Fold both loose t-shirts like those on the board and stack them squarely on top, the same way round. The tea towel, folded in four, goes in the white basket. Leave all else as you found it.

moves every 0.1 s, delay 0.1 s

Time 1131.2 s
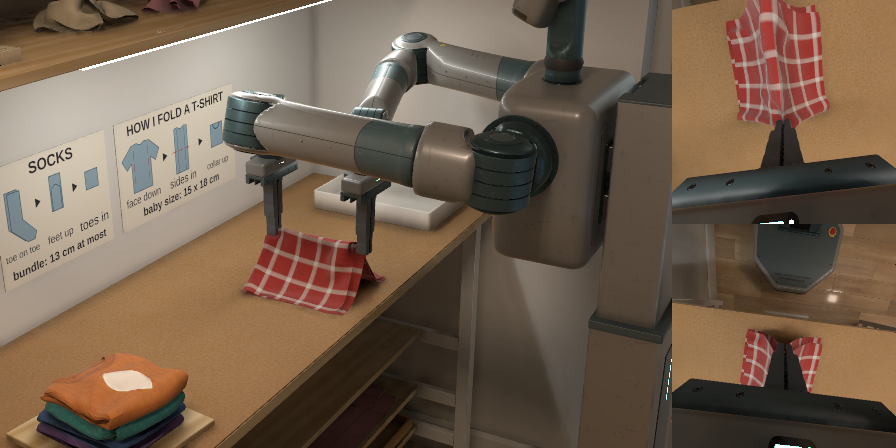C522 R513698703498600502449500414002e544614779 L465698731500600500450500414002e465612647

L501494499
L501498499
hold
hold
hold
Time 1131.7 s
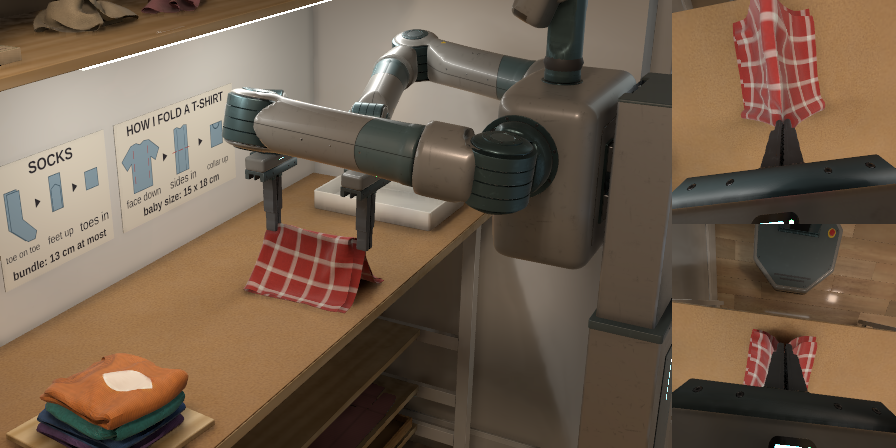C522 R513697703498600502449500414002e544613779 L465697731501600500450500414002e465612647

hold
hold
L502499499
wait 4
R501492499e501492500 L500492499
R501485499 L500484499
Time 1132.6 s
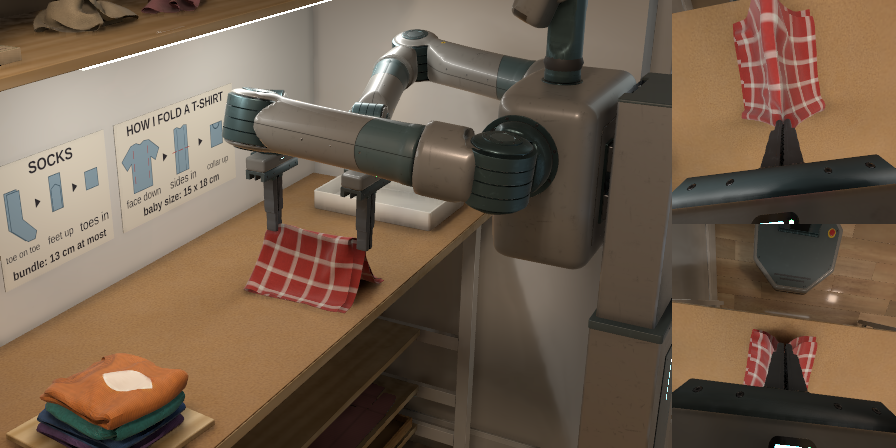C522 R513697703498600502449500414002e544613779 L465697731500600500450500414002e465612647

R501475499 L500475499
R501470498 L501470499
R501467499500500501500 L500466499e503480501
R501466499 L501465499
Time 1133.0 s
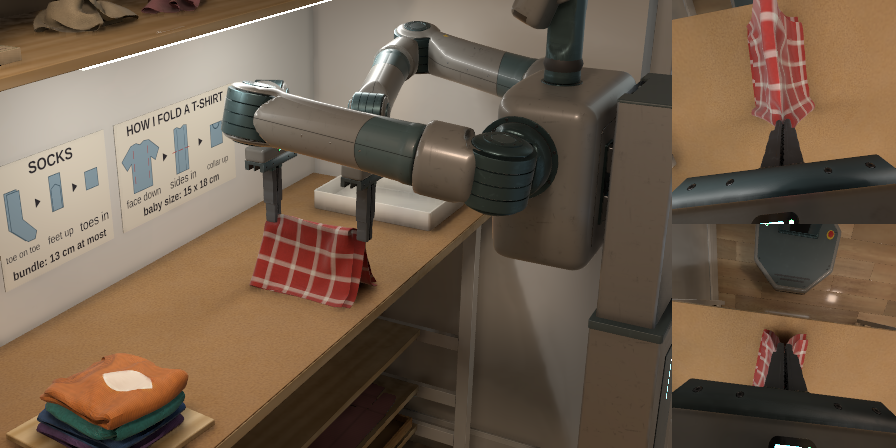C522 R513690703497600502450500414002e545608779 L465690731500600500450500414002e465608646

R501466500 L500464499
R501467499 L501466499
R501470499 L500469499500501501500
R501475499 L500475499
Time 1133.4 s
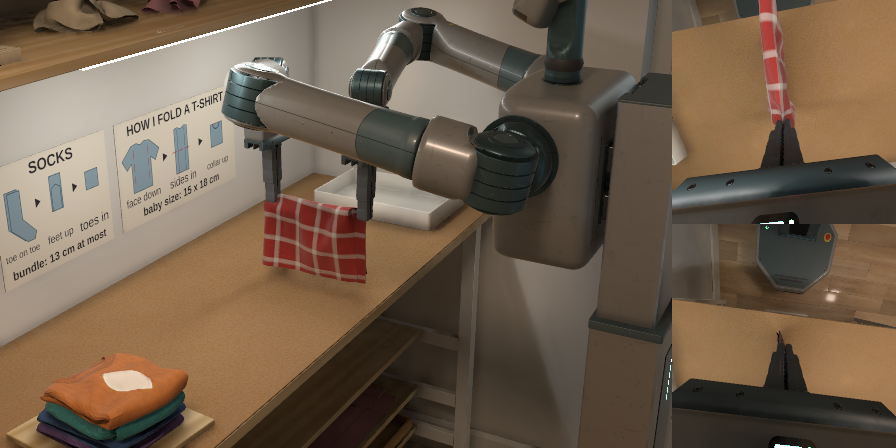C522 R513677703496600501449499414002e547599779 L465677731500600500450500414002e466600646

R501484499 L501484499
R501492499 L501492500
hold
hold
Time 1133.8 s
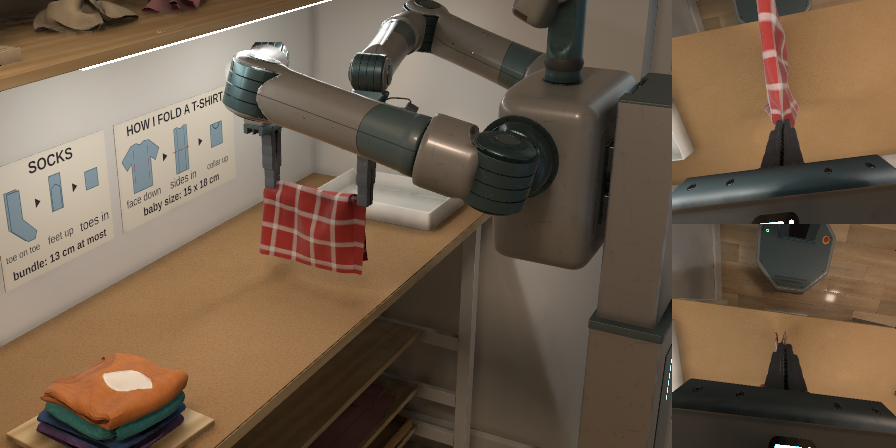C522 R513672703497600502450500414002e548597779 L465672731500600500449500414002e467598646

hold
R501499499
hold
hold
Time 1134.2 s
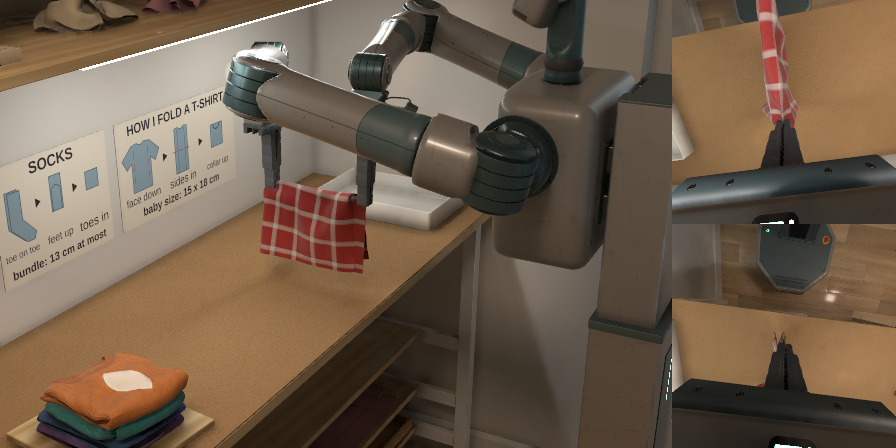C522 R513672703497600502449500414002e548596779 L465672731500600500449500414002e467598646

hold
hold
hold
hold
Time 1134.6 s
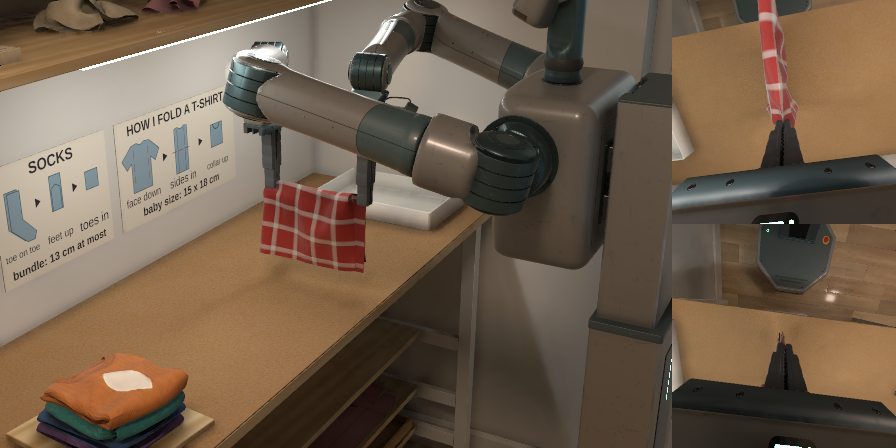C522 R513672703497600502449500414002e548596779 L465672731500600500449500414002e467598646

hold
hold
hold
hold
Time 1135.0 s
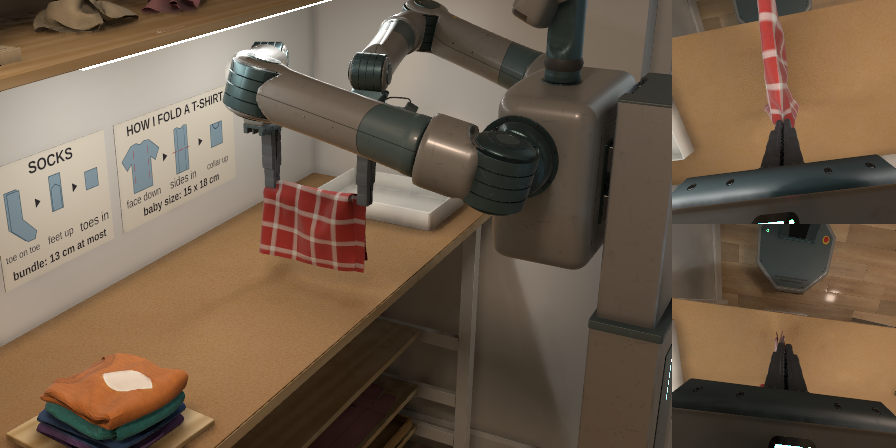C522 R513672703497600502449500414002e548596779 L465672731500600500449500414002e467598646

hold
hold
hold
hold
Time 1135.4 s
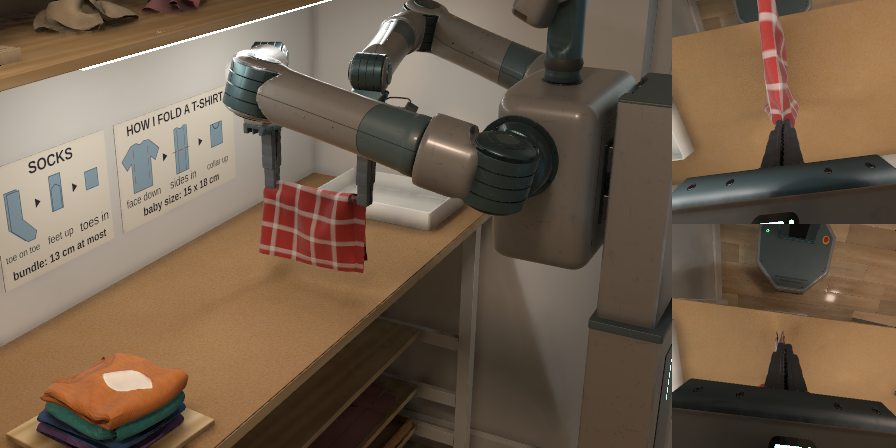C522 R513672703497600502449500414002e548597779 L465672731500600500449500414002e467598646

hold
hold
hold
hold
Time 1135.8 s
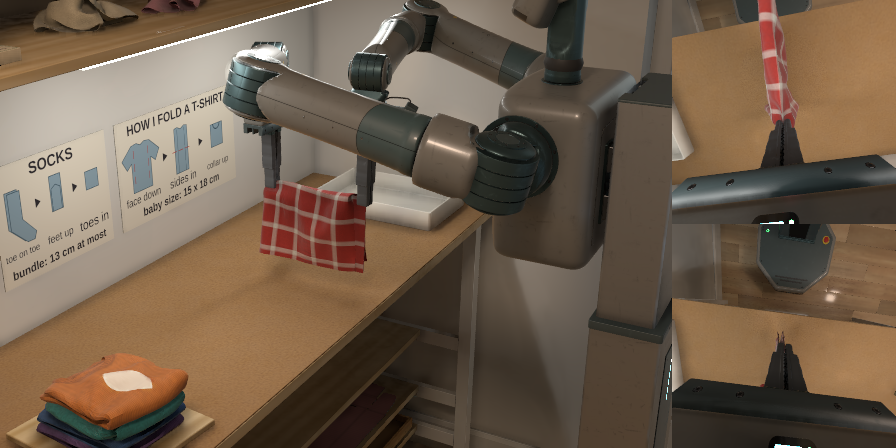C522 R513672703497600502449500414002e548597779 L465672731500600500449500414002e467598646

hold
hold
hold
hold
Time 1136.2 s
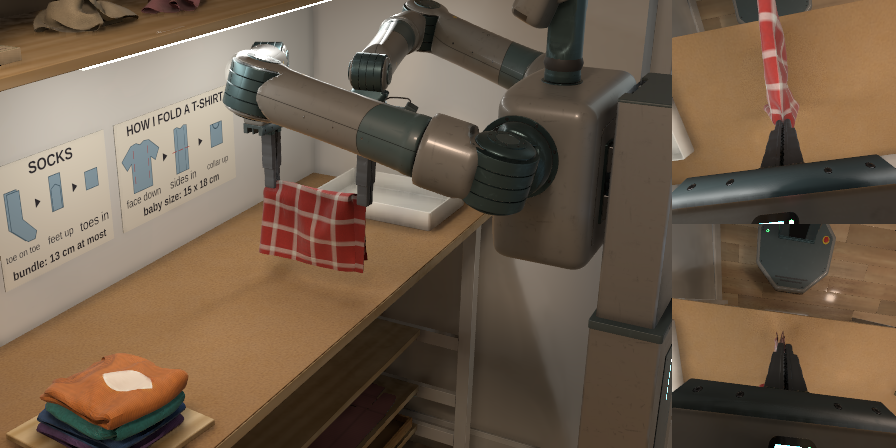C522 R513672703497600502449500414002e548597779 L465672731500600500449500414002e467598646

hold
Le499508502
Le496520501
Le495528502
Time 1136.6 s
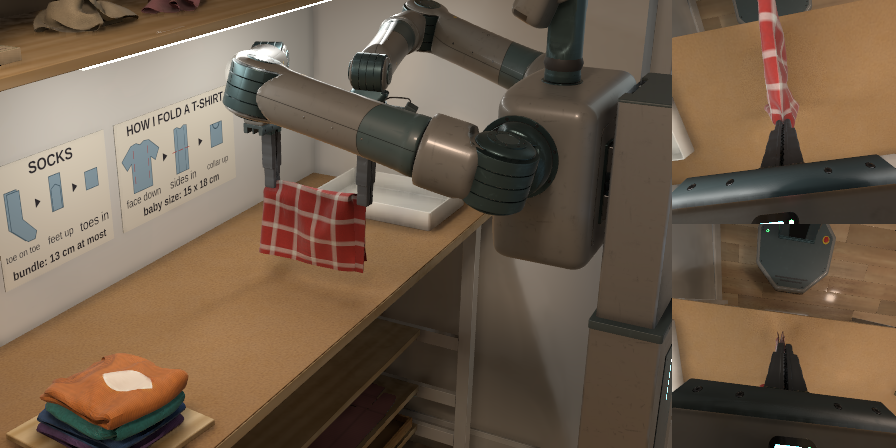C522 R513672703497600502449500414002e548596779 L465672731500600500449500414002e466599646

Le495533503
Le496534502
L501499499e497536503
Le499534506
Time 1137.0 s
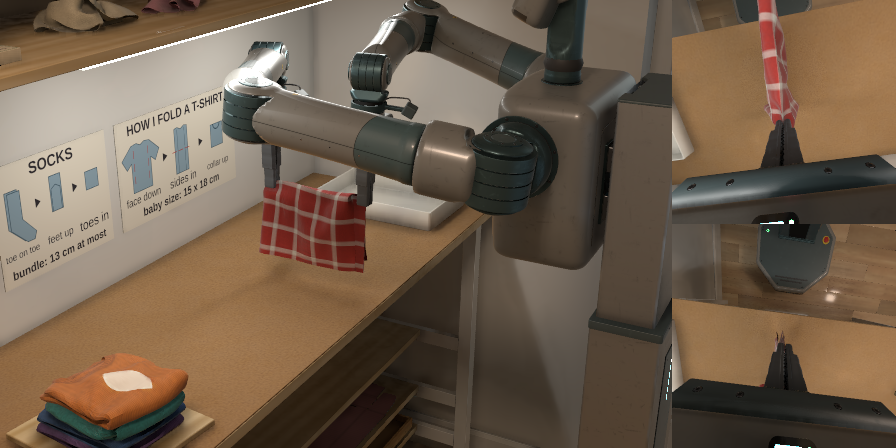C522 R513672703497600502449500414002e548596779 L465672731500600500449500414002e464610646

hold
hold
hold
L501499499
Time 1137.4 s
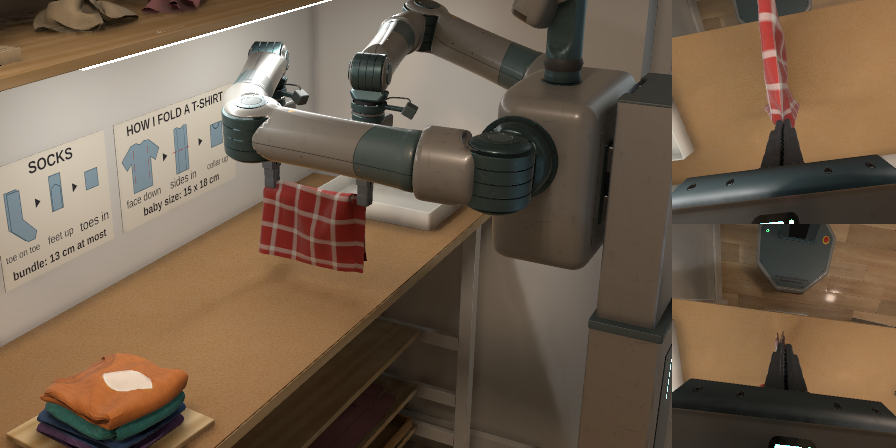C522 R513672703497600502449500414002e548597779 L465672731500600500449500414002e464616646

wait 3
B500500498
B501502491
B504504480
B506506468
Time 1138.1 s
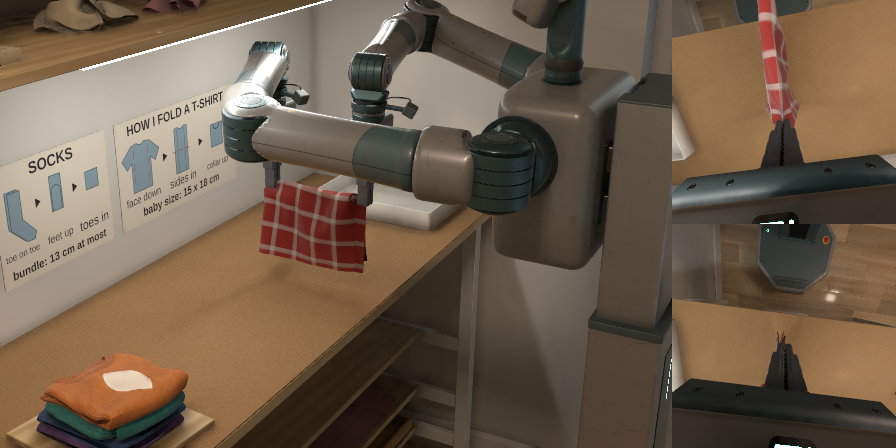C522 R513672704497600502448500414002e550597780 L466672733500600500448500415002e464616649

B508508458
B509510448
B511512439
B513513431
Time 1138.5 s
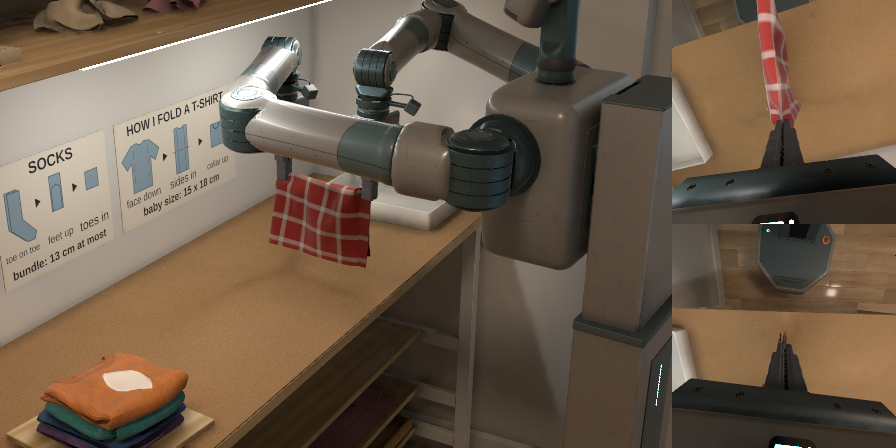C522 R517672714497600502438500422002e565597786 L473672749500600500437500422002e461616668

B514514425
B515515421
B515515418
B516515416
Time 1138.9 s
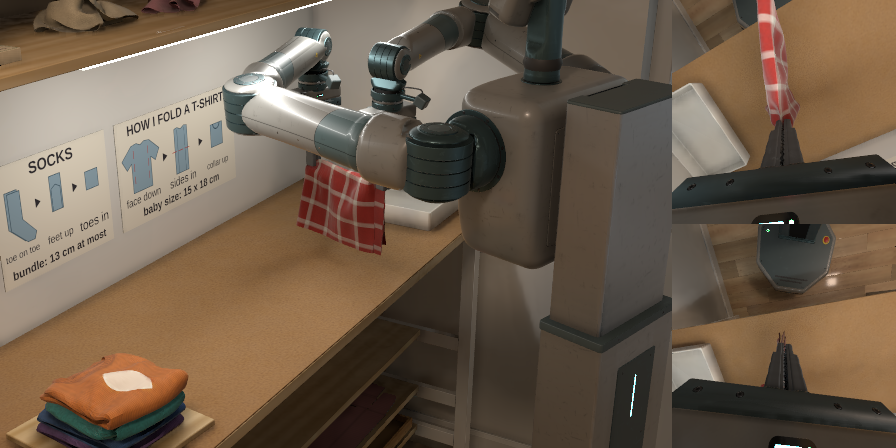C522 R526672730497600503422500437002e589597789 L491672773500600500422500437002e461616698

B516515416
B515515418
B514515421
B513514426
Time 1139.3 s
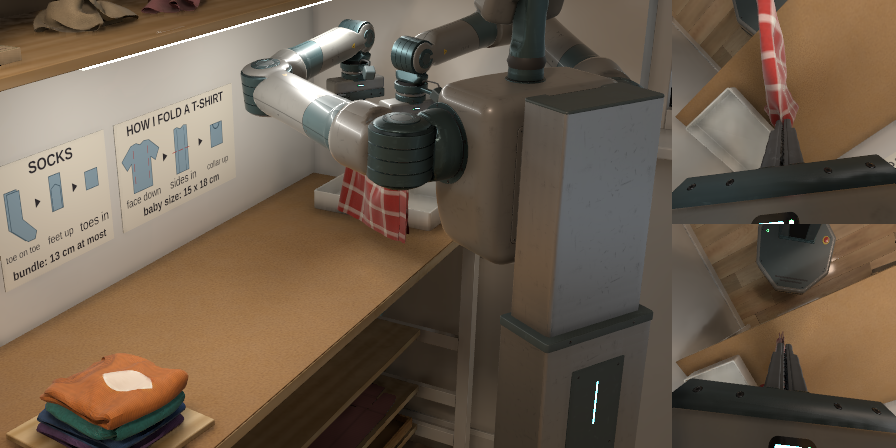C522 R538672743498600503411500454002e609597788 L513672792500600500411500455002e467616721

B513513433
B511511441
B509509450
B507507460
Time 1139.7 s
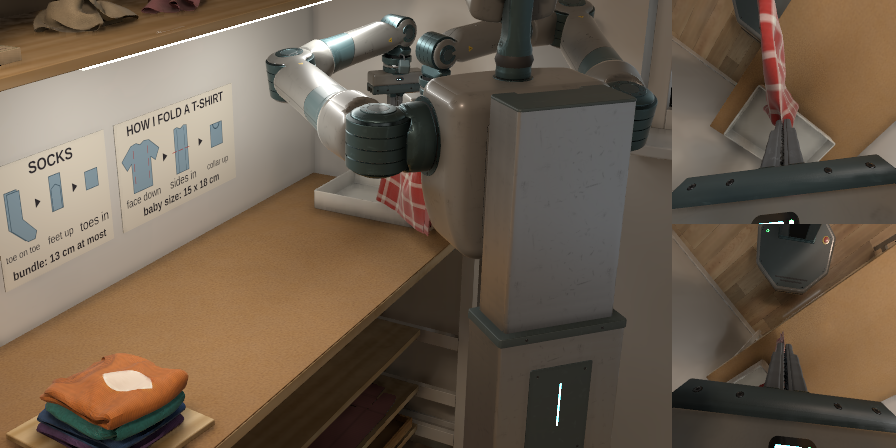C522 R553672753499600503403500474002e634597782 L539672807500600500403500475002e480616749

B505505471
B503504482
hold
hold
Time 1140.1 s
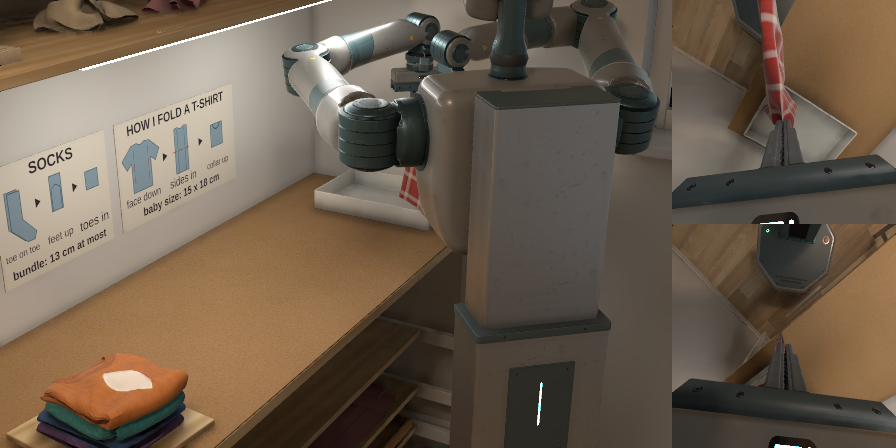C522 R559672756499600503402499482002e640597779 L549672811500600500402500482002e484615756

hold
hold
hold
hold
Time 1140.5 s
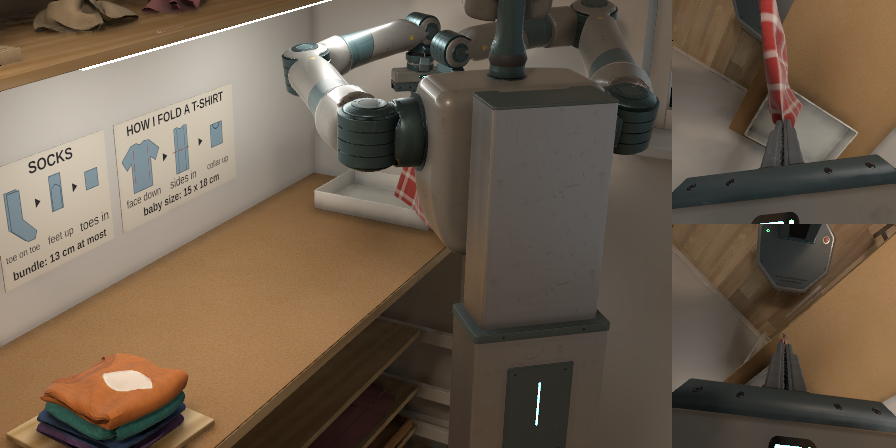C522 R559672756499600504402500482002e639596779 L548672810500600500402500482002e484616755

hold
hold
hold
hold
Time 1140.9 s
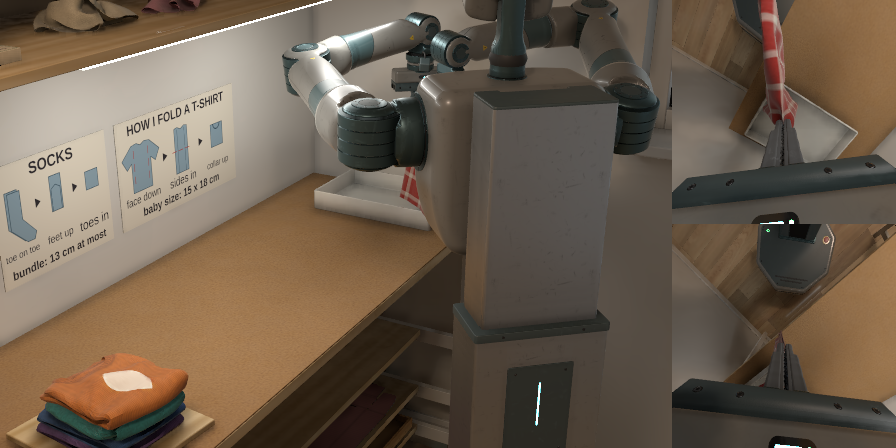C522 R559672756499600504402500482002e639597779 L548672810500600500402500482002e484616755

hold
hold
hold
hold
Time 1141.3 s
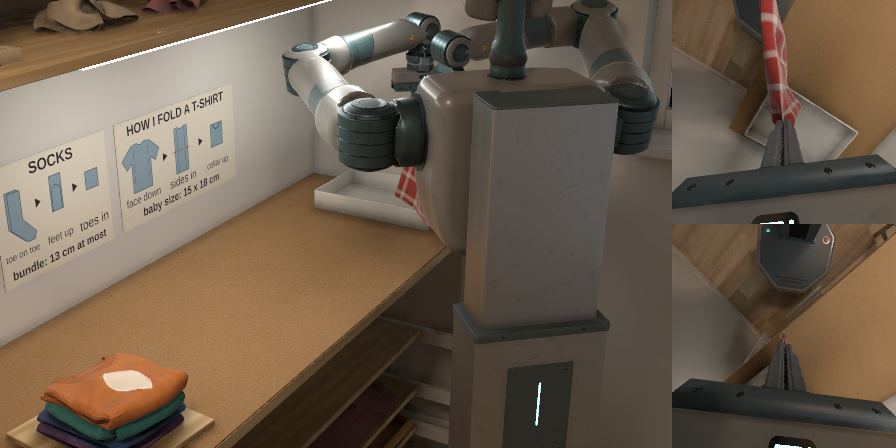C522 R559672756499600504402500482002e639597779 L548672810500600500402500482002e484616755

hold
hold
hold
hold
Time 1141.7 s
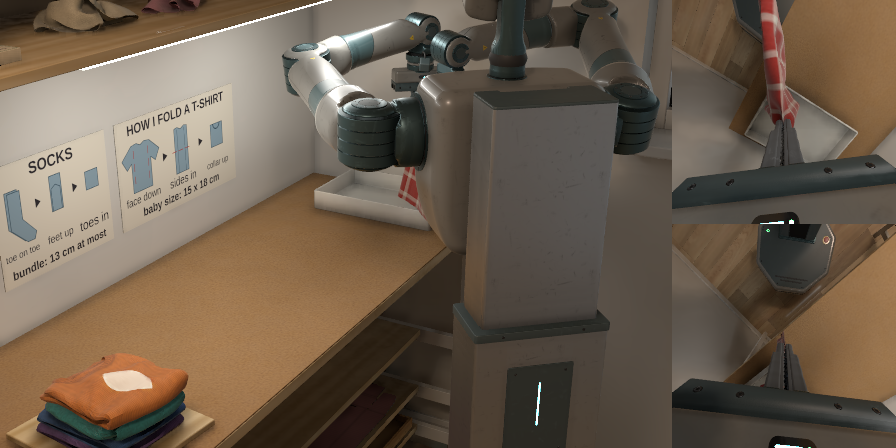C522 R559672756499600504402500482002e639597779 L548672810500600500402500482002e484616755

hold
hold
hold
hold
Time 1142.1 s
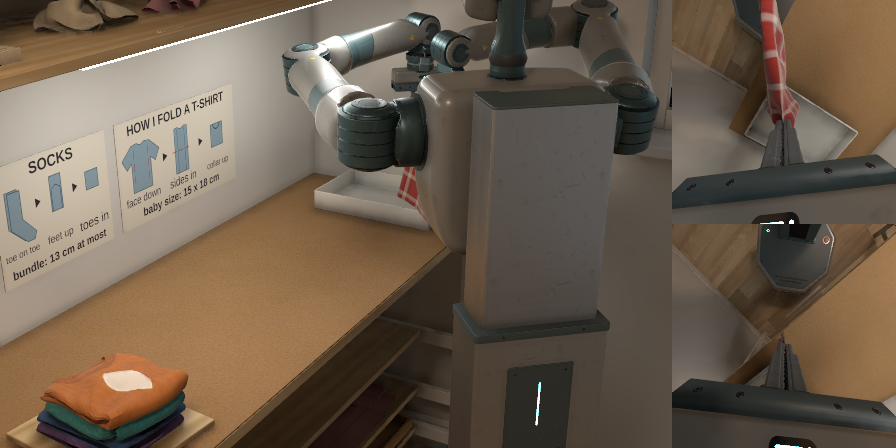C522 R559672756499600504402500482002e639597779 L548672810500600500402500482002e484616755

R500499505500498499500 L495499504500497499500
R500499513500495498500 L490498510500495499500
R500498520499492497500 L484498517501492498500
R499498525499490497500 L482498520501490498500
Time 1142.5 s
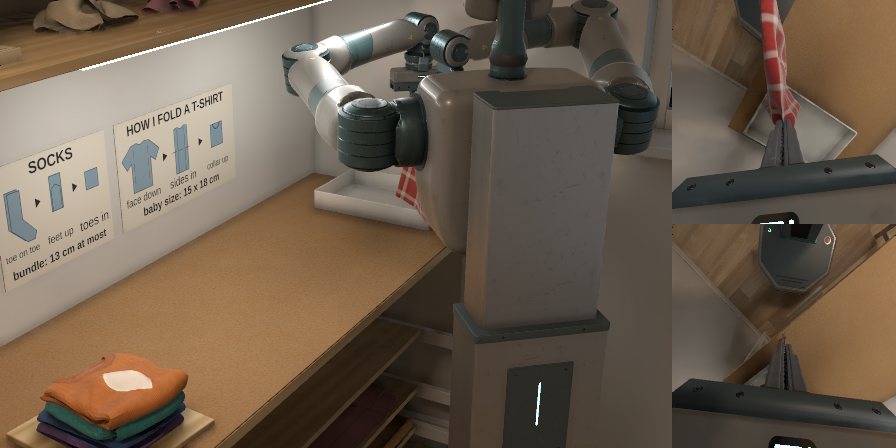C522 R559672759500600503402501478002e639597780 L546672813501600500402501479002e483616755

R500498528499489497500 L480498523501489497500
R500498531500488497500 L479498524501488497500
R501498534500487496500 L477498525502487497500
R501498537501486496500 L476498526502485497500
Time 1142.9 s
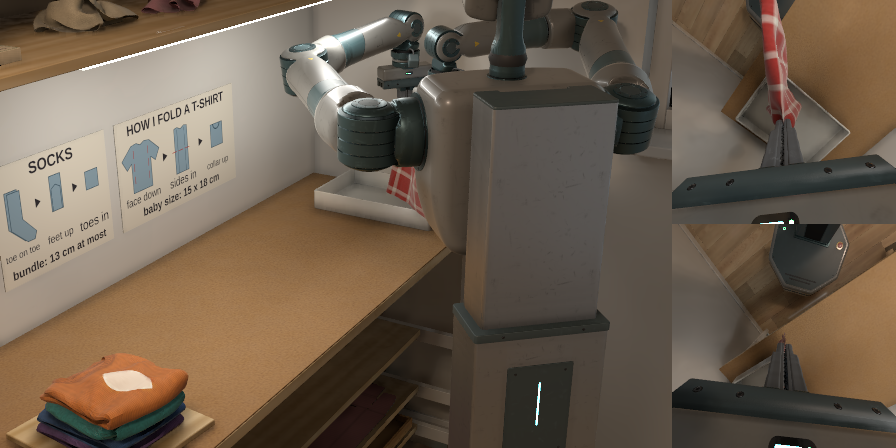C522 R559672769503600502406504466002e640599780 L540672821504600501406504466002e482616755

R502499540502485496500 L474498527503484496500
R502499542503484496500e494499500 L474498527503484496500
R502499543504484495500e493498500 L474499527504484496500
R502498543504483495500 L475499526504483496500
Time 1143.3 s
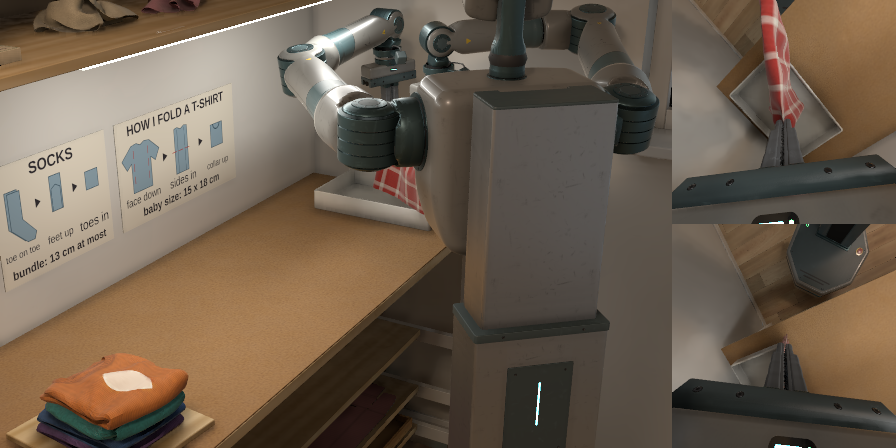C522 R559672781507600503413508452002e639600780 L532672829508600504413509452002e481616755

R502498543504483496500 L475499525504483496500
R502499543504483496500 L477499523504484496500
R502499542504484496500 L478499522504484497500
R501500541504485496500 L480499520504485497500
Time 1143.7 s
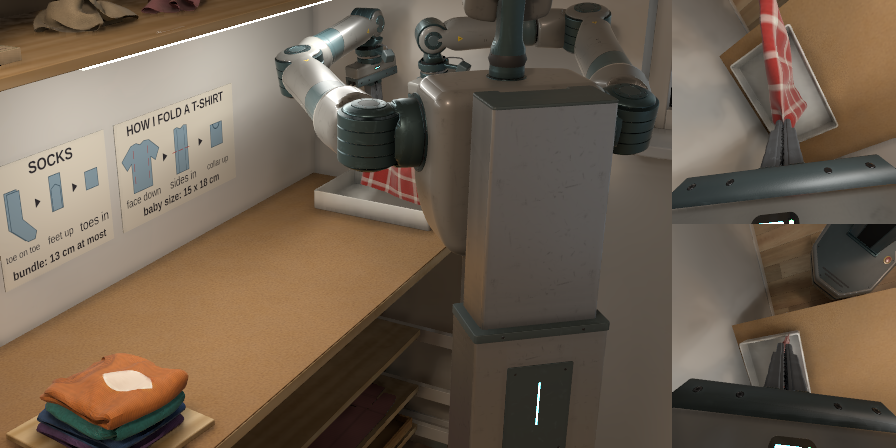C522 R560672798511599510426515434002e636600780 L523672839512599510426515435002e480616754

R500500539504485497500 L481500518504485497500
R500500537505486497500 L483500516504486497500
R500500534505487498500 L484501514504487497500
R501500532505488498500 L487500513504488497500
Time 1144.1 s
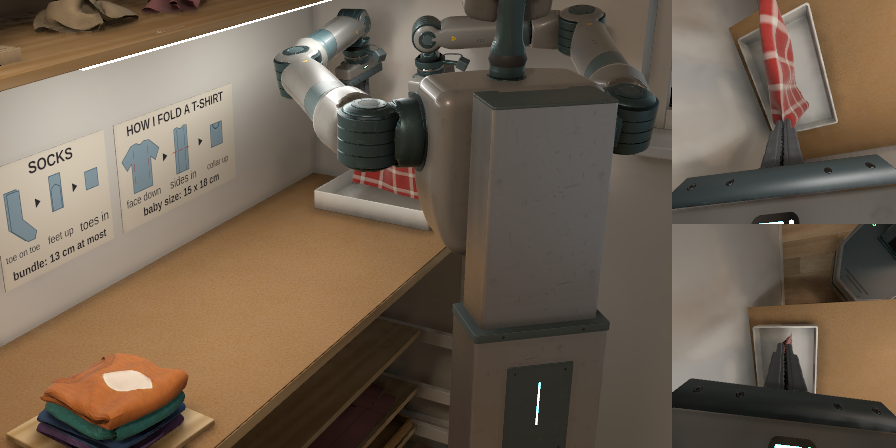C522 R560672812513598516439521423002e633601781 L516672846513598516439521423002e479617754

R501501528504489498500 L488501510504489498500
R500501523503490498500 L491500508503490498500
R500500515 L493500505
hold
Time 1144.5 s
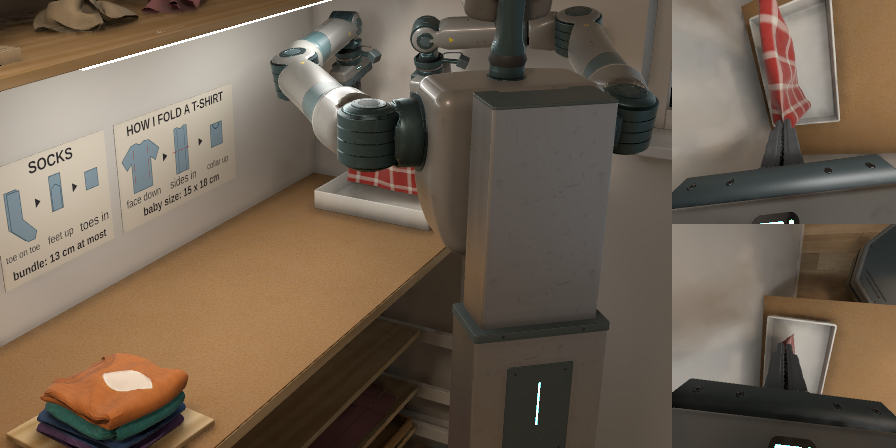C522 R560673821513597521450525417002e632602781 L512673850513597522450525417002e478618754

hold
hold
hold
L500499498
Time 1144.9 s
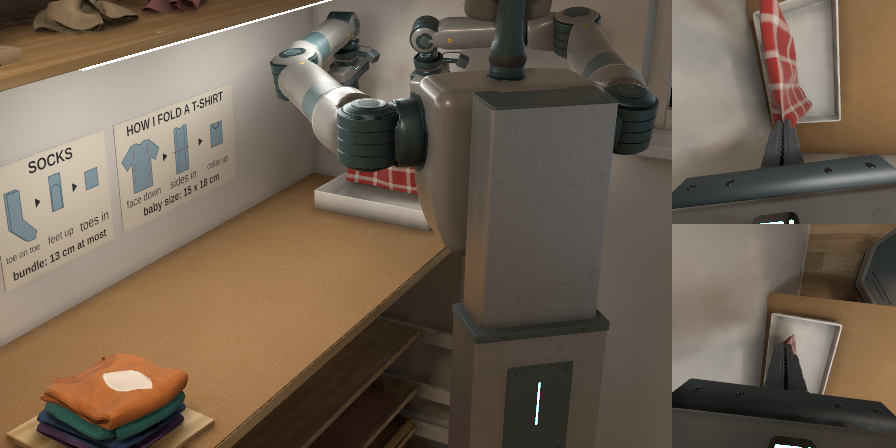C522 R560673822513597522451525417002e632602781 L512673850513597522451526417002e478618754

hold
hold
hold
hold
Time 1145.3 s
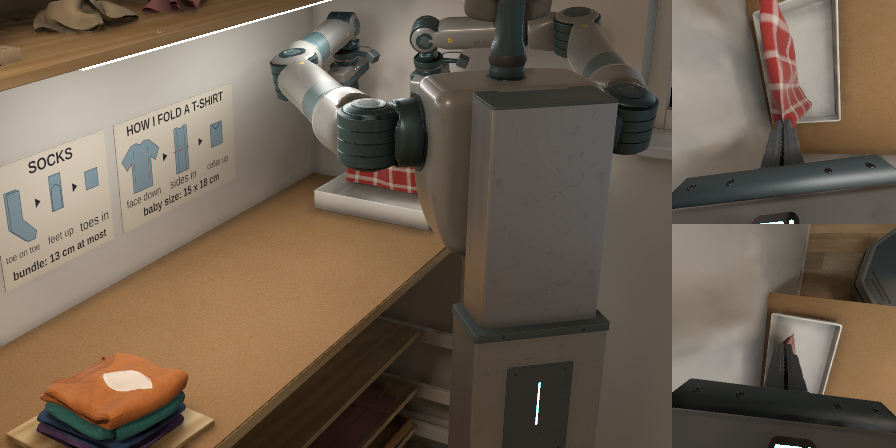C522 R560673822513597522451525417002e632602781 L512673850513597522451526417002e478618754

hold
hold
hold
hold
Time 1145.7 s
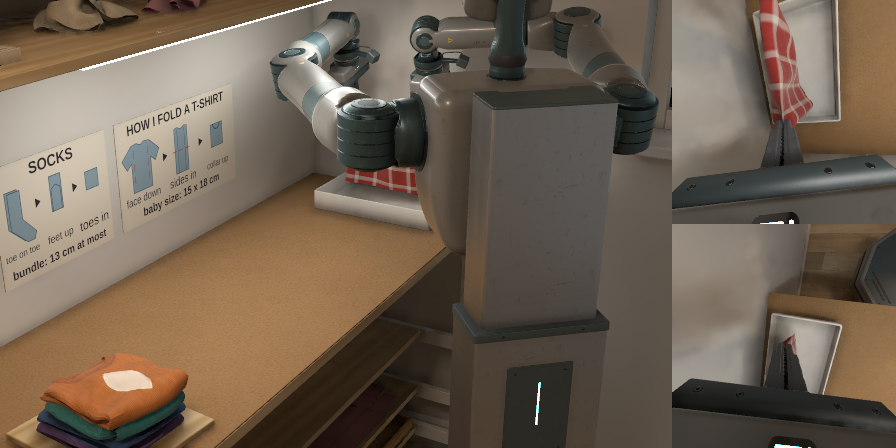C522 R560673822513597522451525417002e632602781 L512673850513597522451526417002e478618754

hold
hold
hold
hold
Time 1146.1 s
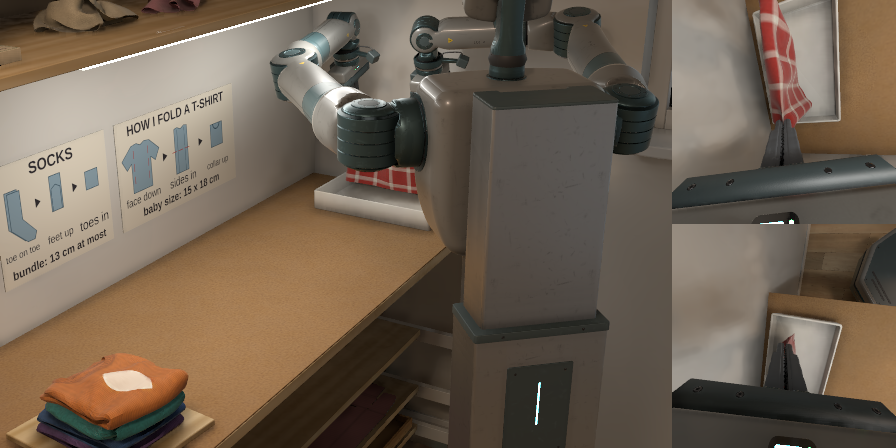C522 R560673822513597522451525417002e632602781 L512673850513597522451526417002e478618754

hold
hold
R496499490 L496498490
R491498481 L491497481500500501500
R486497471 L485496471499500501500
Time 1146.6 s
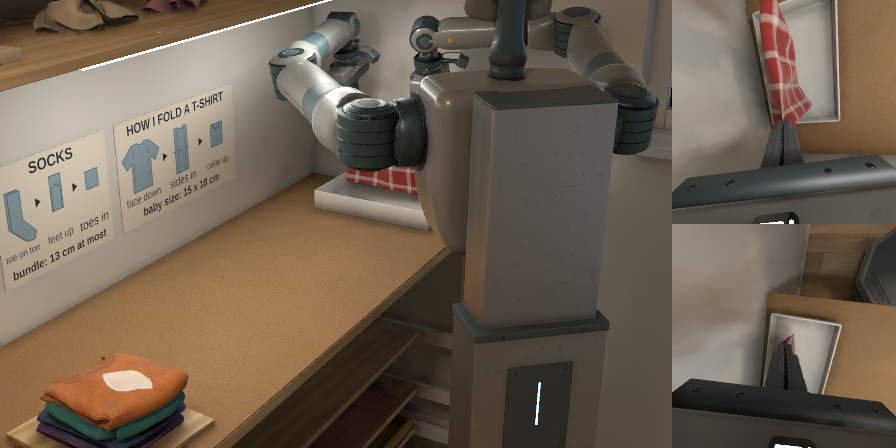C522 R559673820513597522451525417002e631601781 L511673848513597522451526417002e474618752

R482496466499499500500 L482496465
R480496461498499500500 L480496460498499501500
R479497459497500501500 L479497457
R479498456497500501500 L478498455497500501500
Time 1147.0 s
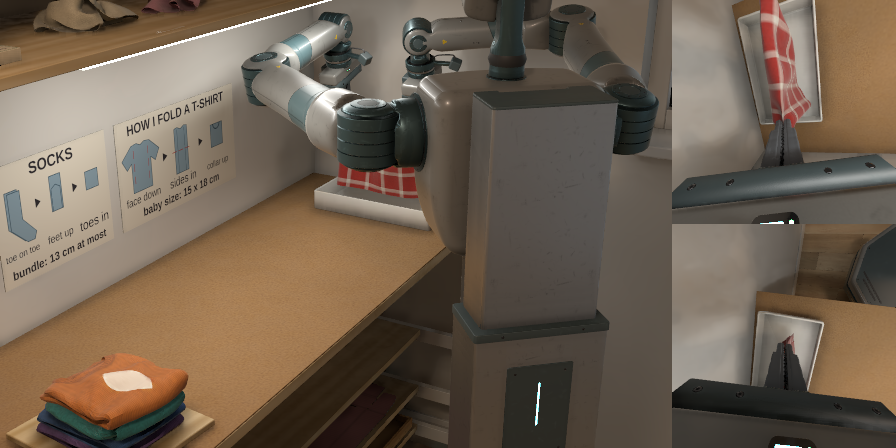C522 R552672808512597521452524416002e628600781 L504672836511597521451524416002e460619746

R478499455 L478499454497500501500
R478499454497500501500e481496498 L477499454497500501500
R477500455497500502500e480497498 L478499455497500501500
R479500458497500502500e480498498 L479499457497500501500
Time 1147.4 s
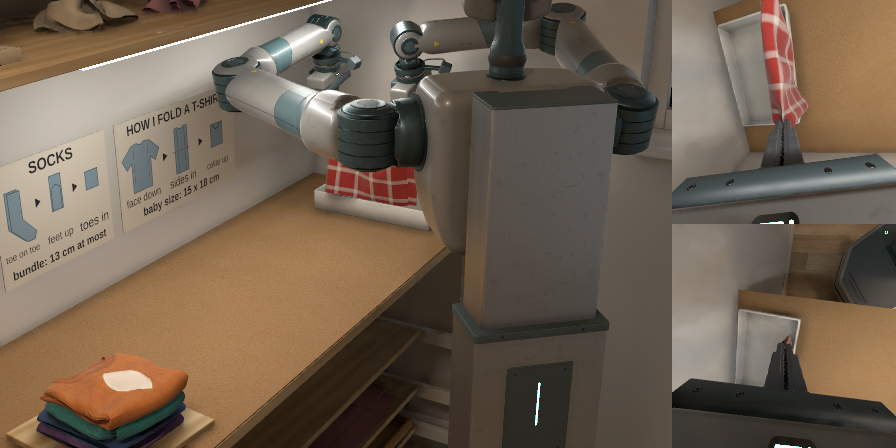C522 R544672793511598518451522416002e622598780 L496672821510598519451521415002e446619736

R481501460e482503499 L481500460497500501500
R484500466498500501500e483503499 L483500465497500501500
R487501471498500501500e485504499 L486500471497500501500
R492500481 L492500481
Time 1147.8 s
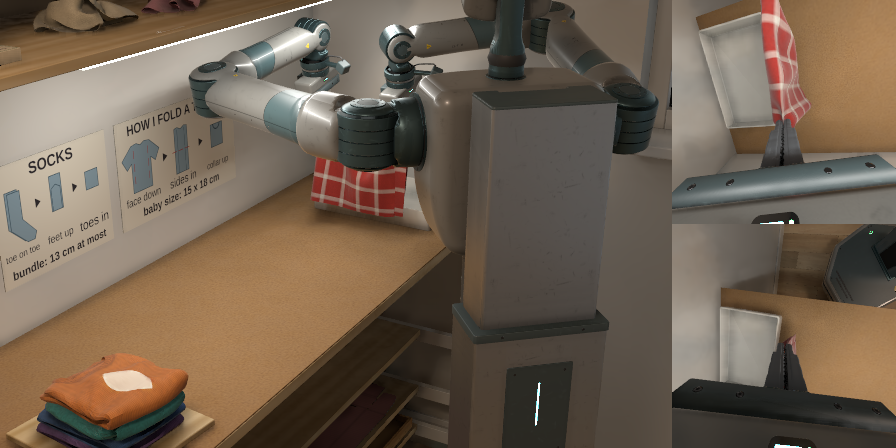C522 R538672781510598516451519415002e616599779 L490672809509598516451519415002e437620728

L497500490
L500499496
hold
hold
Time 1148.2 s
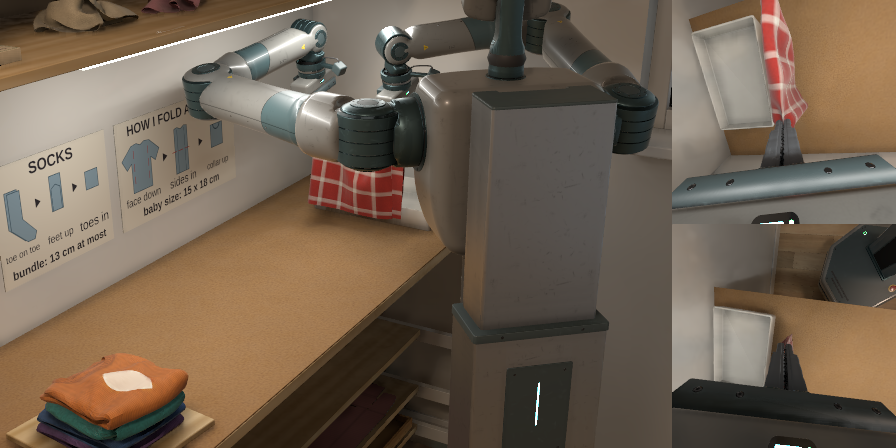C522 R537672779509598515451518415002e615599779 L489672807509598515451517415002e436620727

hold
hold
L502498499
R502498500
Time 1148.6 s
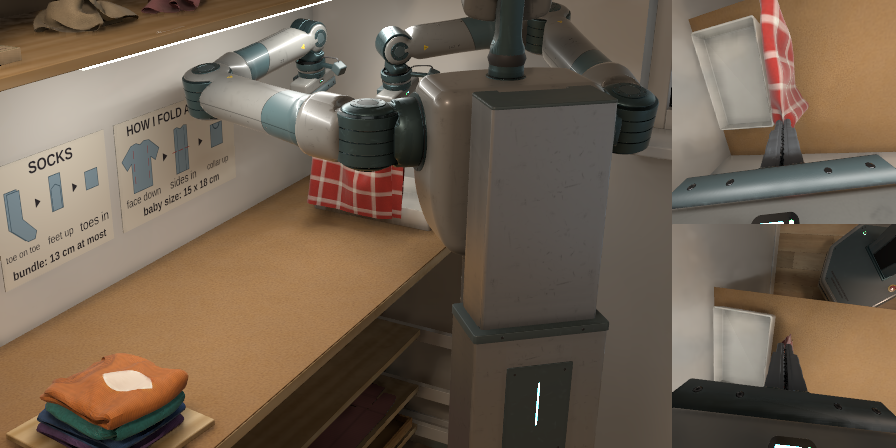C522 R537672779509598515451518415002e614599779 L489672807509598515451517415002e436620727

hold
hold
R502499499
hold
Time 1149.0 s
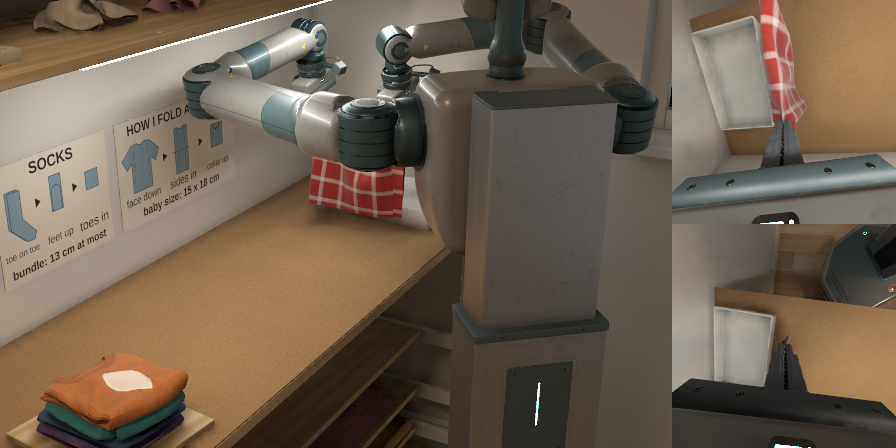C522 R537672779509598515451518415002e615599779 L489672807509598515451517415002e436620727

hold
hold
R501501499 L501501500
R501508499e500510500 L501507500e502510502
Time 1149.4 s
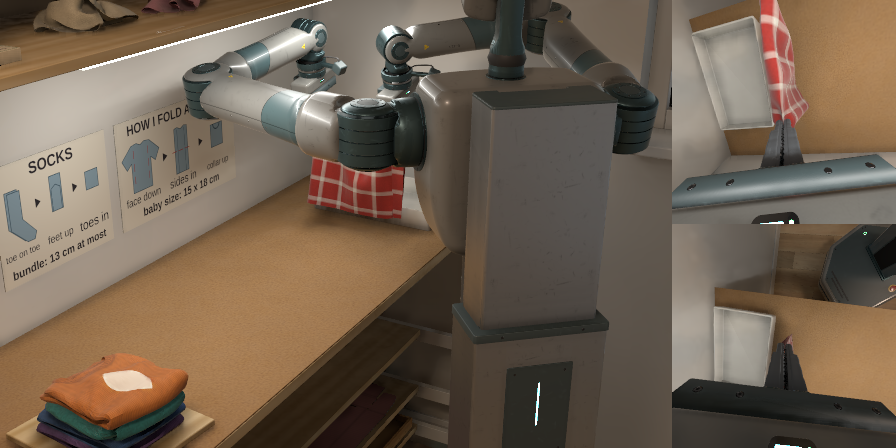C522 R537672779509598516451518415002e615599779 L489672807509598515451517415002e436620727

R501517499e500520500 L501517499e502520502
R501526499e500529500 L501526499e502529502
R501529499e500532501 L501529499e502531502
R501528499e500529501 L501527499e502529502
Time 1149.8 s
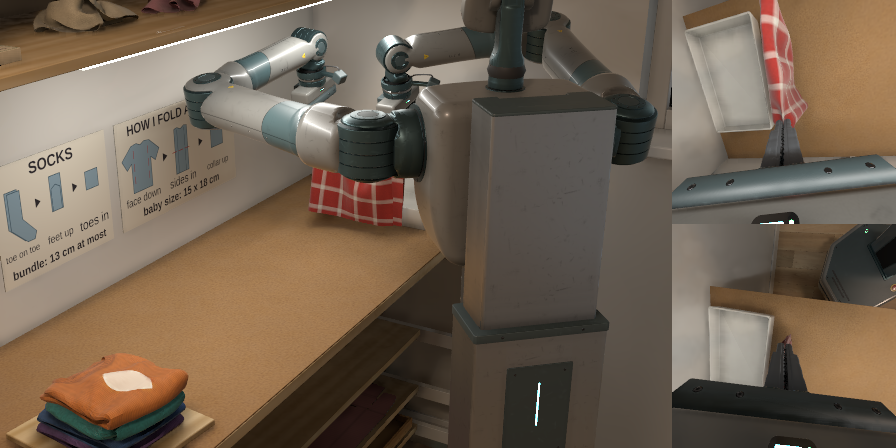C522 R537680779509598515451518415002e615606779 L489680807509598515451517415002e436627727

R502522499e500525500 L502521499e502524502
R502512499 L501512499e502516502
hold
R501499499
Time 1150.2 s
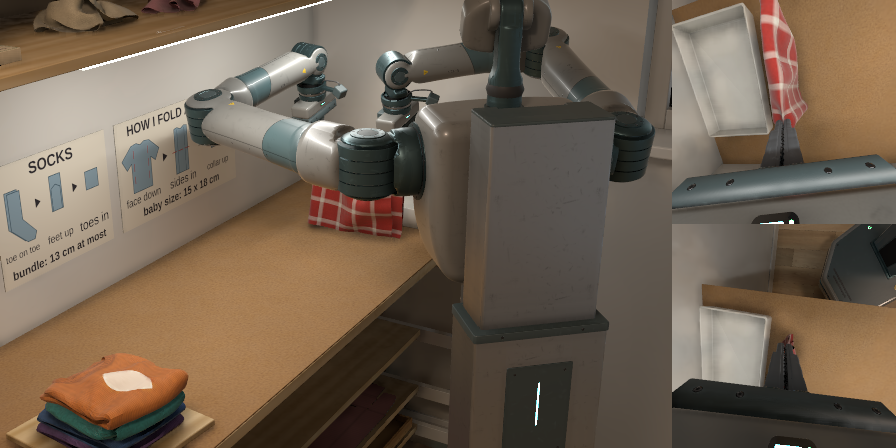C522 R537686779509598516451518415002e615612779 L489686807509598515451517415002e436633727

hold
hold
hold
hold
